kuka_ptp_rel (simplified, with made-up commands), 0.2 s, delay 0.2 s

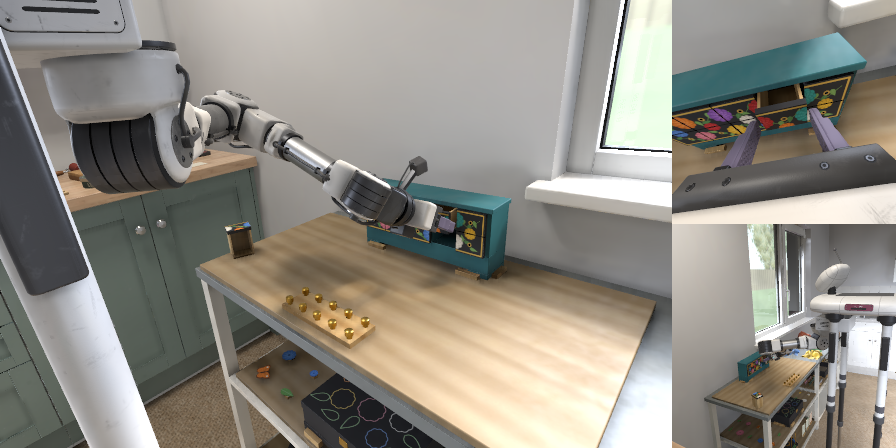R joints -48 92 115 137 -11 -82 -107, 725 -96 135, 87 0 -49, 0 -100 1, 67. Torso joints 650. Base. Camera 99 -490 427, 63 69 -36, 71 -70 -8

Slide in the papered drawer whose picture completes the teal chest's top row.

PTP_REL {A1 -1.19, A2 0.28, A3 -0.06, A4 -0.63, A5 0.08, A6 1.75, A7 0.56}
